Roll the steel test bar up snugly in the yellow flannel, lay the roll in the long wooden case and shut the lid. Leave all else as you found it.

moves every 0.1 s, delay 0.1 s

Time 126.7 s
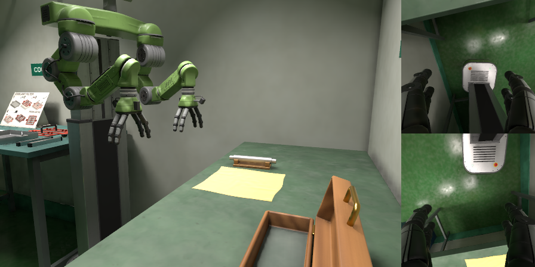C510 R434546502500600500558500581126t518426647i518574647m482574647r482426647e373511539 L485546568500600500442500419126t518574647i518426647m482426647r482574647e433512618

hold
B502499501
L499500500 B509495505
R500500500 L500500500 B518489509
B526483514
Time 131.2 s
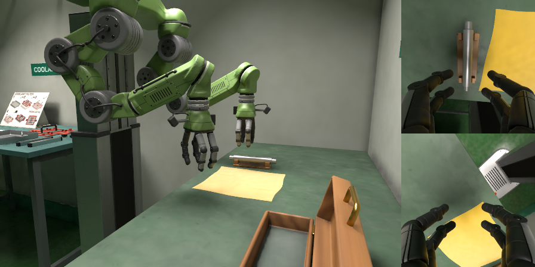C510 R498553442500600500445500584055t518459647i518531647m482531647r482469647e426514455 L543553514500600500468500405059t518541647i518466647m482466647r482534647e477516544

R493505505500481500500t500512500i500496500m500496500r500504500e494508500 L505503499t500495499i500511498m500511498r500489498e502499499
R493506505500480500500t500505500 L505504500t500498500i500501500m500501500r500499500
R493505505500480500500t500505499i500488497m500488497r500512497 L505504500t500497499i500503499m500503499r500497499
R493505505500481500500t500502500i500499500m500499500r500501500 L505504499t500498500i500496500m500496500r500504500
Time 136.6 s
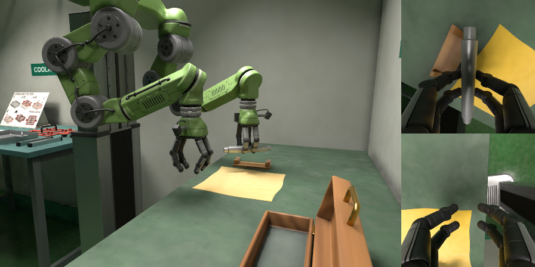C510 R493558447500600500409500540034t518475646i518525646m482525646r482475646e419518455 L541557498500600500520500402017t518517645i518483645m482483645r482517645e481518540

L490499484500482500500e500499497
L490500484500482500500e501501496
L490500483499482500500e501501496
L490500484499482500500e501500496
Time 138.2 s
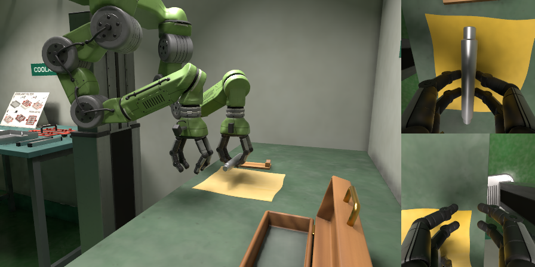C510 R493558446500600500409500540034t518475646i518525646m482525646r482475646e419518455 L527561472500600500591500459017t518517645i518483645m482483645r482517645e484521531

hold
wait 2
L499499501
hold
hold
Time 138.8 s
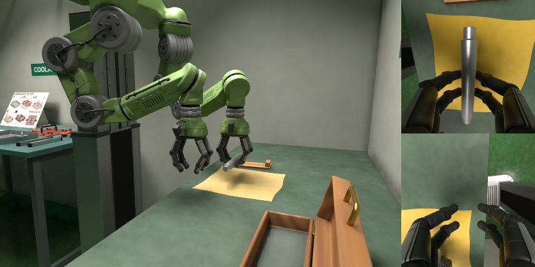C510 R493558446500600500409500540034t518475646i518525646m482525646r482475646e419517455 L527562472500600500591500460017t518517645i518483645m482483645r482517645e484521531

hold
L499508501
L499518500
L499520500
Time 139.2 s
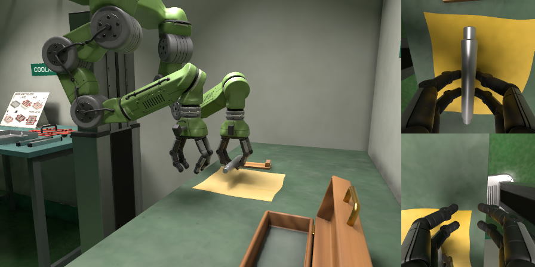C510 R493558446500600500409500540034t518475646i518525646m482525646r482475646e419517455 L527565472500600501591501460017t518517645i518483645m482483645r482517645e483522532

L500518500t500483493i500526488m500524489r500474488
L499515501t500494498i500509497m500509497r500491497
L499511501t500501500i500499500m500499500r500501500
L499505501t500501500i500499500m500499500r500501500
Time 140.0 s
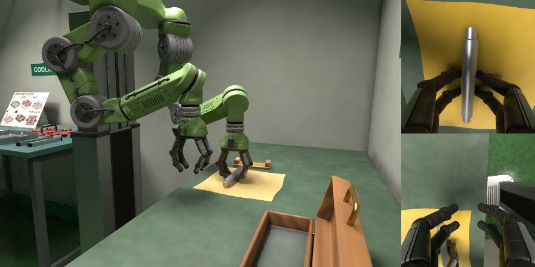C510 R493558446500600500409500540034t518475646i518525646m482525646r482475646e419518455 L527574472500600500591500460023t518520646i518481646m482480646r482519646e483527533

Lt500503499i500496500m500497499r500504500
Lt500503500i500495500m500496500r500505501
L499501501t500503501i500494501r500506501
Li500494501m500497501r500506501
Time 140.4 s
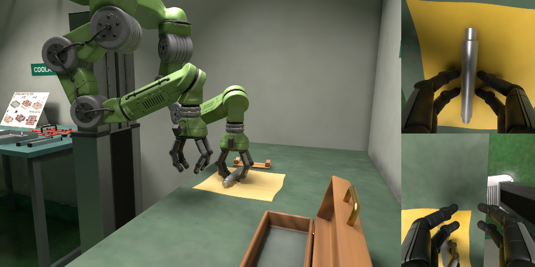C510 R493558447500600500409500540034t518475646i518525646m482525646r482475646e419518455 L527574472500600500591500460031t518524645i518477645m482477645r482522645e483527533

Li500495501r500507501
Li500495501m500499501r500506502
Lt500502501
Lm500499501
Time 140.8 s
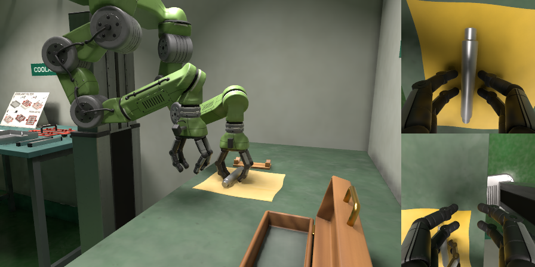C510 R493558447500600500409500540034t518475646i518525646m482525646r482475646e419518455 L527573472500600500591500460035t518524646i518474646m482475646r482526646e483527533

hold
Lt500502500i500498501
L500498501i500499501m500498501
L500492500
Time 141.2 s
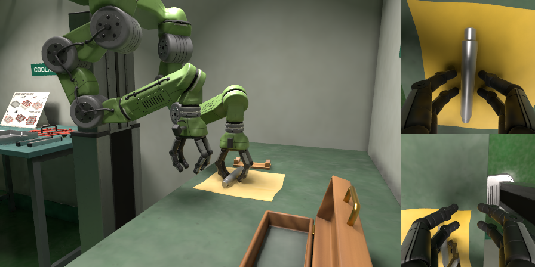C510 R493558447500600500409500540034t518475646i518525646m482525646r482475646e419518455 L527573472500600500591500460038t518526647i518472647m482475646r482526646e483527533

R504502505 L500484502t500499500i500502500m500499500r500502500
R510505513 L498477505t500499500i500503500r500498500
R514508518 L495480515r500496499
R516509520 L491489529
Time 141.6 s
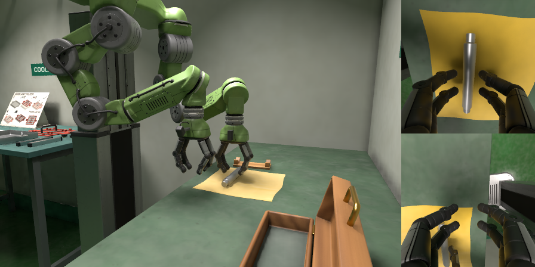C510 R496560450500600500409500540034t518475646i518525646m482525646r482475646e421519454 L527566474500600500591500460037t518526647i518473647m482474647r482528647e483524533

R516508520 L488497539t500499500i500501500m500501500
R516508521 L487500543
R516509521 L489502535
R517509520 L493505521
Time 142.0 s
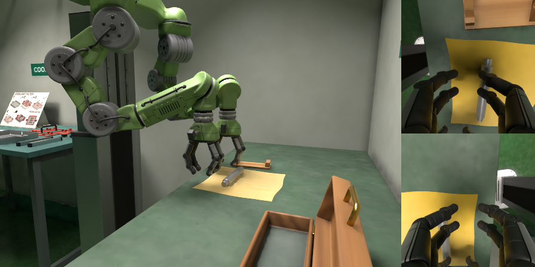C510 R503564458500600500409500540034t518475646i518525646m482525646r482475646e428523451 L522565490500600500591500460035t518525647i518474647m482475647r482526647e475523544

R513507515 L497506508
L499504502
R501500501
hold
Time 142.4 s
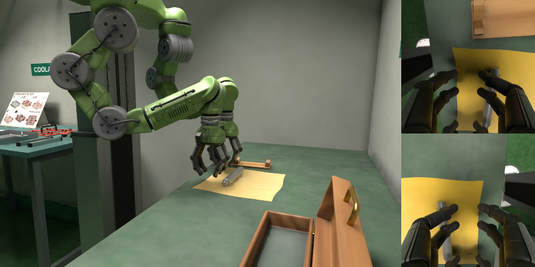C510 R507566463500600500409500540034t518475646i518525646m482525646r482475646e434525451 L521566493500600500591500460034t518525647i518474647m482475647r482526647e471524548

hold
hold
hold
hold
hold
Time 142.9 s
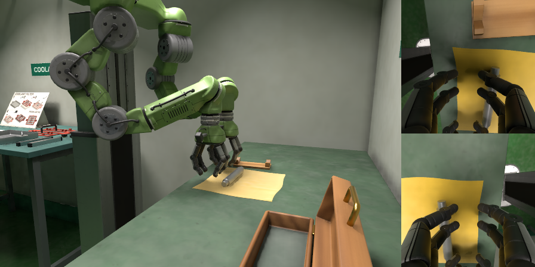C510 R507566463500600500409500540034t518475646i518525646m482525646r482475646e434525451 L521566493500600500591500460034t518525647i518474647m482475647r482526647e471524548

R500507500 L500506499
R501513500 L501512499
R501516500 L501515500
R500516500 L500515501
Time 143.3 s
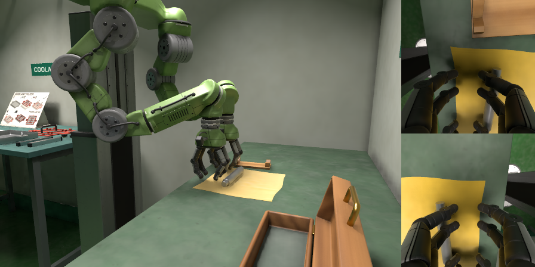C510 R508570463500600500409500540034t518475646i518525646m482525646r482475646e434527451 L521570493500600501591501460034t518525647i518474647m482475647r482526647e471525548

R499513500 L499513501
R499508500t500502500i500498500m500498500r500502500 L500509500t500497500i500503500m500503500r500497500
R500506500i500497500m500497500r500503500 Lt500497499i500505499m500504499r500496499
R501505499t500506499i500491498m500491498r500510498 L502505500t500493498i500512497m500511497r500490497
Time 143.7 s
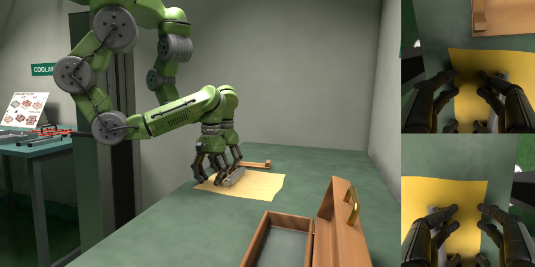C510 R508573464501600500409501540032t518476646i518524646m482524646r482476646e434529451 L521573493500600500591500460032t518523647i518475647m482476646r482524646e471527548

R503505498t500510497i500485496m500485495r500516495 L504505499t500489497i500517495m500516495r500484495
R503505498t500511496i500484495m500484495r500517494 L504504499t500490497i500515495m500515495r500485495
R502504498t500509498i500488497m500488497r500513496 L502503500t500492498i500511497m500511497r500489497
R501502499t500506499i500493498m500493498r500507498 L501502500500500500500t500494499i500507498m500507498r500493498
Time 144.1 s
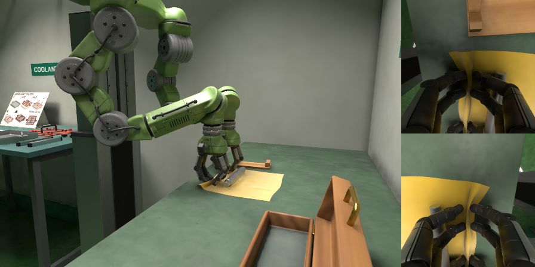C510 R509574463501600500409501540007t518487643i518509642m482509642r482491642e435530451 L523574492500600500591500459005t518513643i518492642m482491642r482510642e472528547

R500501499t500504500i500495499m500495499r500505499 L500501500r500495500
R500501499t500504500i500496500m500494499r500506499 L501501500t500496500i500504499m500506499r500494499
R501502499r500507499 L501502500t500495499i500505499r500493498
R502502499t500504500i500495499m500493498 L502502499i500506499m500508498r500493498
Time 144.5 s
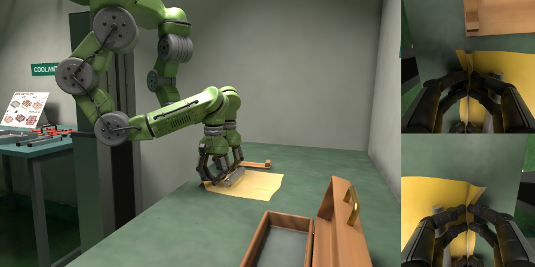C510 R510574462501600500409501540000t518490643i518506642m482508643r482492643e436530451 L524574492501600500591500459000t518510643i518494642m482492643r482508643e472528547

R502502499t500505499i500493498m500491497r500508497 L502502499t500495499i500507498r500492497
R502502499r500509497 L502502499i500508498m500508497r500491497
R501503499i500492497m500490496 L502502500t500495499m500509497
Rt500505498i500491497 Lt500494498i500509497
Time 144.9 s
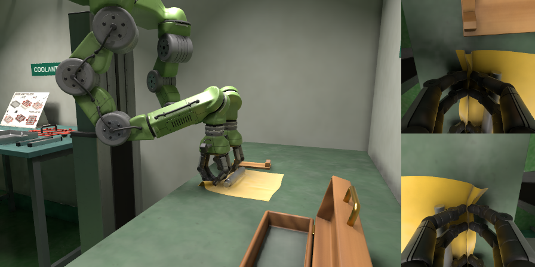C510 R511574462501600500409501541000t518491644i518507643m482508644r482493643e437530452 L524574491501600500591500459000t518509644i518493643m482493643r482508643e473528546

R500503499r500510496 Lm500510496r500490496
Rt500506498 Li500510497
R500502499 L500502500
R501499499m500489496 L501499500t500493498
R503495498 L503494499i500510496m500510496r500489496
R506488497 L505488498
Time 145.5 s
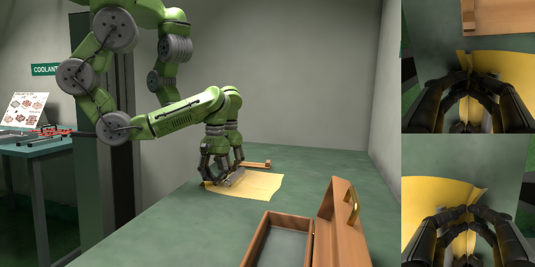C510 R511574462501600500409501541000t518491644i518506643m482508644r482493644e437530452 L525574491500600500591500460000t518510645i518494644m482493644r482508644e473528546

R507483497t500507497i500490496r500511495 L506483497t500491497i500510496m500511496
R508484496m500489495 L508484496t500491496m500512495r500488495
R510487495 L510487495i500511495
R513491494 L513491494t500491496
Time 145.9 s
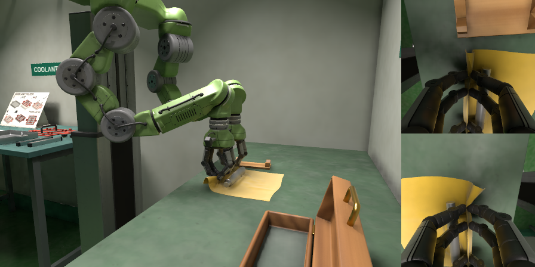C510 R514568460500600500409500540000t518491644i518506644m482508644r482493644e440527452 L528568490500600500591500459000t518509646i518494644m482493644r482508645e476525543

R516494493 L516494493
R518498492 L518498492
R518500492 L518500492
R517502492 L517502493
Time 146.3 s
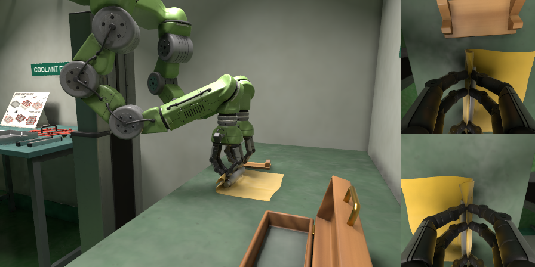C510 R521566457500600500409500540000t518491645i518506644m482508644r482493644e447525453 L534566487500600501591500459000t518509646i518494644m482493644r482508645e481523538

R515504493 L515504493
R512505495 L511504495
R509504496 L508504497i500511495m500512495
R505502498 L505502498t500493497i500508497m500509497r500491497
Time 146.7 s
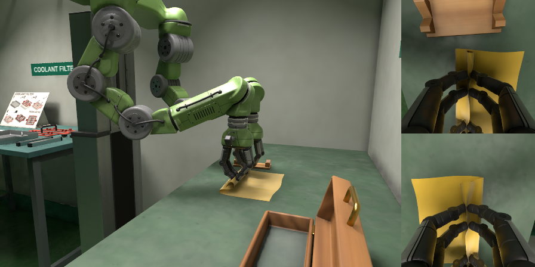C510 R528567454500600500409500540000t518491645i518506644m482508644r482493644e454525453 L541567484500600501591501459000t518509646i518494644m482493644r482508645e486523534

R503500499i500491496 L503500498t500501500i500498501m500499500r500499500
R502499499t500505498i500495498m500493497r500507497 L502499499t500505501i500492503m500494502r500505502
R502499499t500498501i500504501m500502501r500498501 L502500499t500505501m500493502r500506502
R502500499t500492502i500511503m500509502r500491502 L503500499t500508501i500489502m500490502r500510502
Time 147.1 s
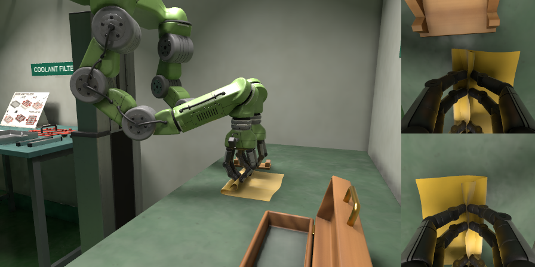C510 R530568453500600500409500540000t518491645i518506644m482508644r482492644e456526453 L543568483500600501591500459002t518511646i518492645m482491645r482509645e488524533

R502500499t500493502r500491503 L503499499t500503500i500496500m500496500r500504500
R502500499t500490501i500513502m500512502r500488502 L502499499t500506500i500493500m500491500r500507500
R502499499i500508501 L501500499m500494500
R501499499t500496500i500505500 Lt500504500
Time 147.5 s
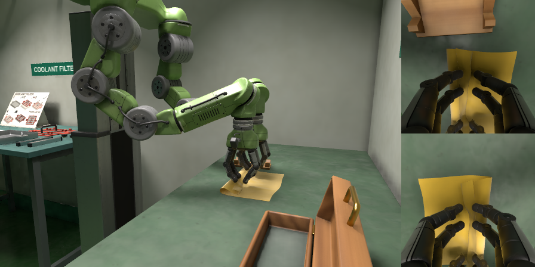C510 R531568453500600500409500540017t518483647i518516646m482516646r482484647e457526452 L545568482500600500591500460018t518517646i518483647m482484646r482516647e489523532

L500499500m500498500
Rm500501500 Lr500501500
hold
hold
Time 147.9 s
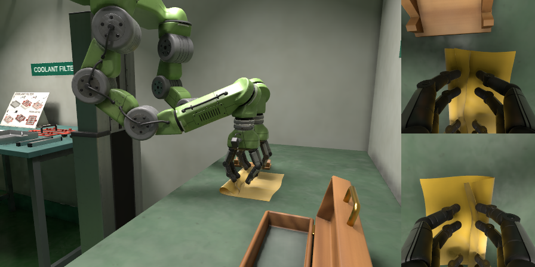C510 R532568452500600500409500540026t518479646i518521646m482521647r482479647e457526452 L545568482500600500591500460025t518521647i518479647m482479646r482520647e489523532

hold
hold
R499499501
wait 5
R500493500t500499500m500501500r500499500 L500493500501503497500t500501500i500499500m500499500r500501500
R501486499t500497500i500503500m500503500r500497500 L500486499502506493500t500503500i500497500m500498500r500503500
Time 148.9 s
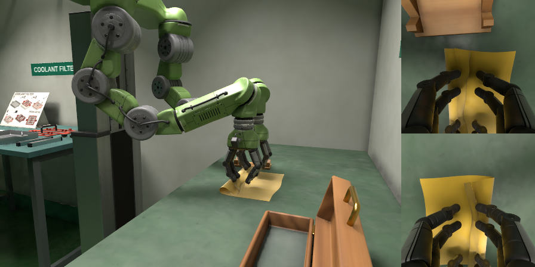C510 R532568453500600500409500540026t518479647i518521646m482521647r482479647e457526452 L545568482500600500591500459026t518521647i518479647m482479646r482521647e489523532

R502480495 L499484498503509490500
R502478489 L498486497505511489500i500497500m500498500
R501482478t500495500i500505500m500505500r500495500e504481496 L497488495506515484500t500504500i500495500m500495500r500505500e496499499
R500489468t500497500i500503500m500503500r500497500 L495490493507518480500t500502500i500497500m500497500r500503500
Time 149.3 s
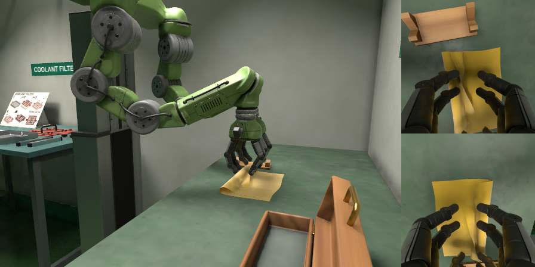C510 R533560449501600500409500540032t518476647i518524646m482524647r482476647e459521452 L546561481516599505584489446032t518524647i518476647m482477647r482524647e486522532

R500493462t500493500i500508500m500508500r500492500 L492492492508520478500t500507500i500493500m500493500r500507500
R500495461t500498500i500502500m500503500r500498500 L492494492509521478500t500502500i500498500m500498500r500502500
R500496467t500493500i500507500m500507500r500493500 L493495493508520479500t500507500i500493500m500493500r500507500
R500497477t500494500i500506500m500506500r500494500 L494497494507518480500t500502500i500498500m500498500r500502500
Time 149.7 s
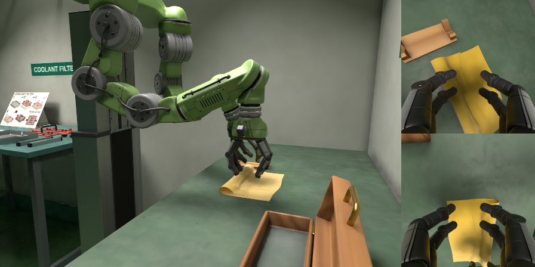C510 R533557433500600501409500540043t518470647i518530647m482530647r482470647e461516449 L544558477548588507558475422042t518529647i518471647m482471647r482529647e479525536

R500498488 L494499494507518480500t500507500i500493500m500493500r500507500
L494501494507518480500t500502500i500498500m500498500r500502500
L494502494507518481500t500507500i500493500m500493500r500507500
L494502494507518481500t500502500i500498500m500497500r500502500
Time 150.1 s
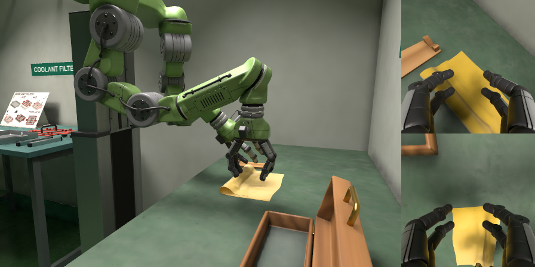C510 R533557428500600500409500540054t518465647i518535647m482535647r482465647e462516447 L543557474572570500527472408052t518534647i518466647m482466647r482534647e473529545

L495503494507518481500t500507500i500493500m500492500r500507500
L496505495507518481500t500502500i500498500m500497500r500503500
L496506494506518481500t500507500i500493500m500493500r500508500
L495508494506518480500t500502500i500497500m500498500r500503500
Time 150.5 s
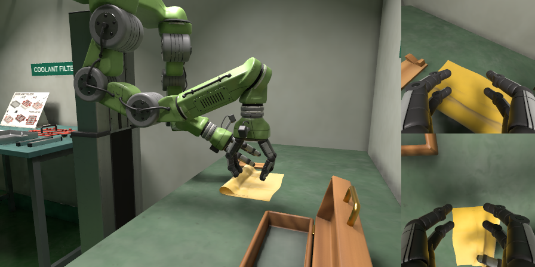C510 R533557428500600500409500540055t518464647i518535647m482535647r482465647e462516447 L541558471586549485495479402063t518540647i518461647m482460647r482539647e471531554

L496508494507518480500t500507500i500492500m500493500r500507500
L496507495507518481500t500502500i500497500m500497500r500502500
L497505496505515485500t500505500i500494500m500494500r500505500
L497504497504511489500
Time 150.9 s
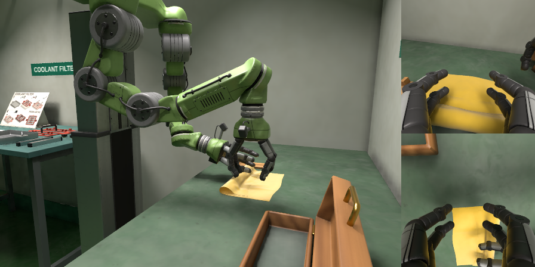C510 R534557429500600500409500540055t518464647i518535647m482535647r482465647e462516447 L540561468590527466466495406074t518545647i518455647m482455647r482545647e470533563

L498502499502506494500m500497500
hold
hold
hold
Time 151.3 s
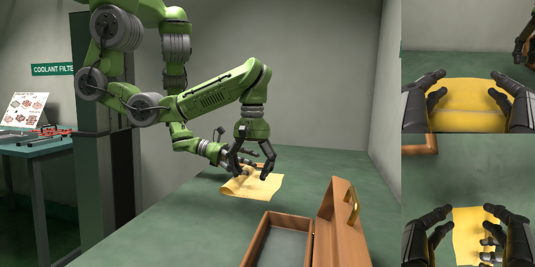C510 R533556429500600500409500540055t518464647i518535647m482535647r482465647e462516447 L540561467589521460459500409080t518548647i518452647m482452647r482547647e469533566

L501506499
L504512498
L505514498
L504513498
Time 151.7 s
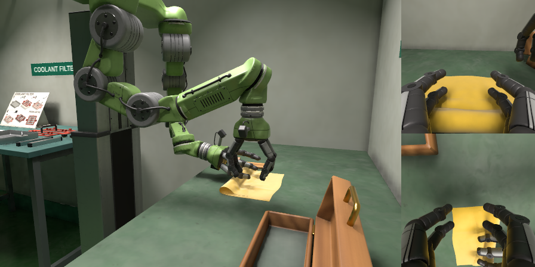C510 R533556429500600500409500540055t518464647i518535647m482535647r482465647e462516447 L541565466589521460459500409080t518548647i518452647m482452647r482547647e469534565

L499508500
L493505504
L488504507m500501500r500501499
L485503509
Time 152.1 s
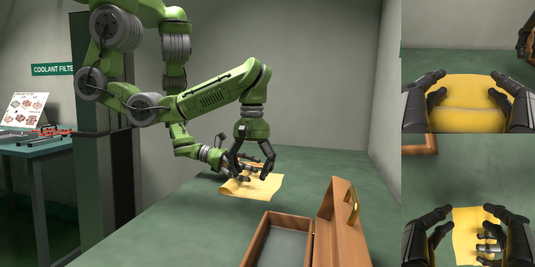C510 R533556429500600500409500540055t518464647i518535647m482535647r482465647e462516447 L541566466589521460459500409080t518548647i518452647m482451647r482547647e469535564

L484503509
L483503509r500502500
L483503510
L484502510
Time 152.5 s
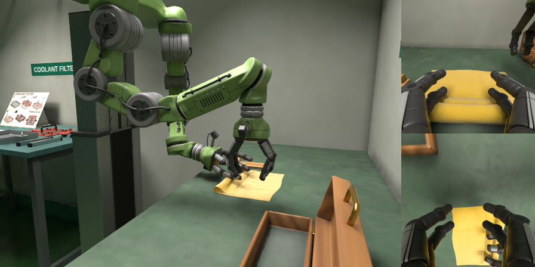C510 R533556429500600500409500540055t518464647i518535647m482535647r482465647e462516447 L533565469589521460459500409080t518548647i518452647m482452647r482548646e471533568

L484503509500499499500
L484503509
L487503508
L491503506
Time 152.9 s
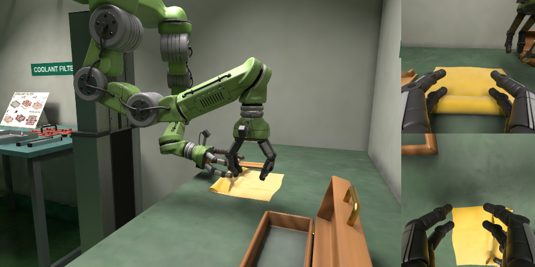C510 R533556429500600500409500540055t518464647i518535647m482535647r482465647e462516447 L527565472589521460459500409080t518548647i518452647m482452647r482549646e474532571

L500504502
L509505498
L517506494
L522506492r500499500
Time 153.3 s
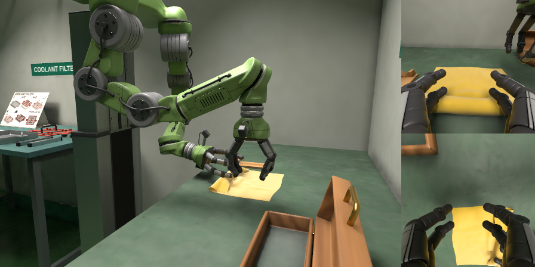C510 R533556429500600500409500540055t518464647i518535647m482535647r482465647e462516447 L528565472589520460459500409080t518548647i518452647m482452647r482549646e474532571

L524507491
L525507490
L525507490r500499500
L525507491
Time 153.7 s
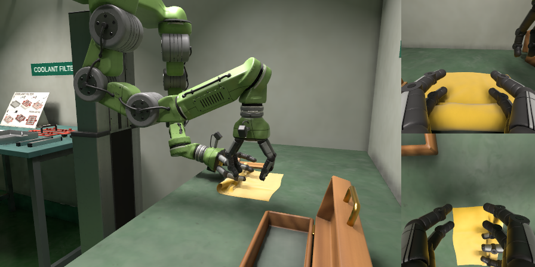C510 R533556429500600500409500540055t518464647i518535647m482535647r482465647e462516447 L539566467589521460459500409080t518548647i518452647m482452647r482549646e470534566

L524507491
L525508491
L525508491
L524508491
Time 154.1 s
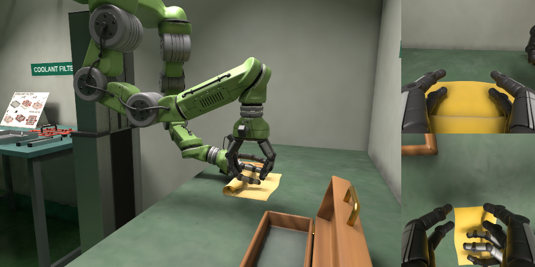C510 R533556429500600500409500540055t518464647i518535647m482535647r482465647e462516447 L549567462589521460459500409080t518548647i518452647m482452647r482548646e469536559

L519507493
L513504496r500499501
L505494500
L497485503
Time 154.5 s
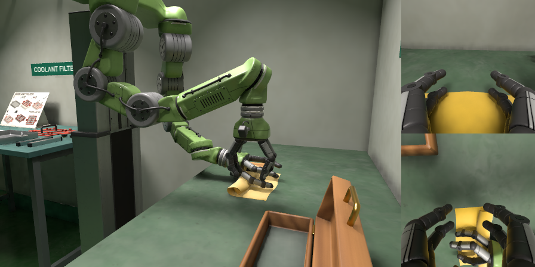C510 R533557428500600500409500540055t518464647i518535647m482535647r482465647e462516447 L557568459589523460459500409080t518548647i518452647m482452647r482548647e470537552

L484482508
L471486513r500500499
L464489516
L464493517
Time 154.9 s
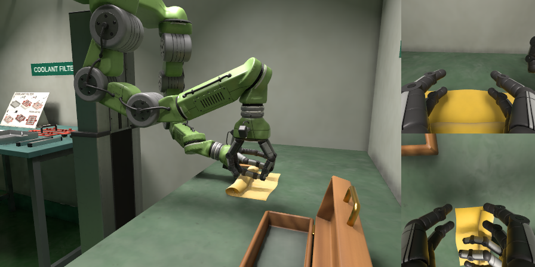C510 R533556429500600500409500540055t518464647i518535647m482535647r482465647e462516447 L549562463589521460459500409080t518548647i518452647m482452647r482547647e469535558

L475504512r500501500
L489515505
L502514499
L510506495
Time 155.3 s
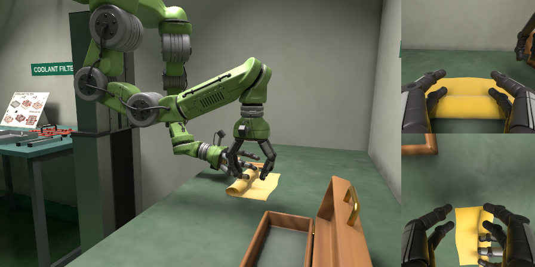C510 R533556429500600500409500540055t518464647i518535647m482535647r482465647e462516447 L540565467589520460459500409080t518548647i518452647m482452647r482548647e469534565

L517506493
L521506491
L524507491
L525506490
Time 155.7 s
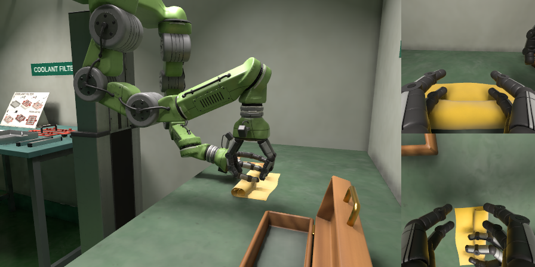C510 R533556429500600500409500540055t518464647i518535647m482535647r482465647e462516447 L548566463589520460459500409080t518548647i518452647m482452646r482548647e469535560

L525506490
L524507490
L524507491
L524507491
